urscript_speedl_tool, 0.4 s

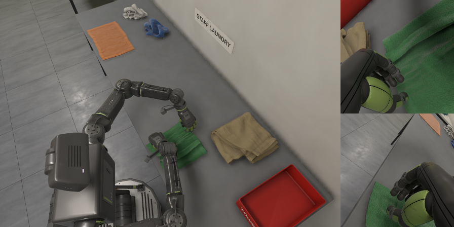R -128 1102 483, -7 99 11, -53 -13 84, 17, tips 15 31 124, 21 63 125, 4 63 125, -12 64 122, -28 66 109. L 43 1102 592, -3 100 8, -60 -8 80, 17, tips 15 -31 125, 21 -63 125, 4 -63 126, -13 -63 122, -28 -65 109. Base. Camera 1166, -3 85 53, 100 4 0

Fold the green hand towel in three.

speedl(in_tool([0.037, 0.080, 0.034, 0.26, 0.01, -0.13]), a=5) # right
rq_move(209) # right
set_thumb([0.000, 0.000, 0.000]) # right
set_index([0.000, 0.000, 0.000]) # right
set_middle([0.000, 0.000, 0.000]) # right
set_ring([0.000, 0.000, 0.000]) # right
set_little([0.000, 0.000, 0.000]) # right
speedl(in_tool([0.008, 0.124, 0.030, 0.23, 0.02, -0.15]), a=5) # left
rq_move(209) # left
set_thumb([0.000, 0.000, 0.000]) # left
set_index([0.000, 0.000, 0.000]) # left
set_middle([0.000, 0.000, 0.000]) # left
set_ring([0.000, 0.000, 0.000]) # left
set_little([0.000, 0.000, 0.000]) # left
set_base([0.000, 0.000, 0.000])
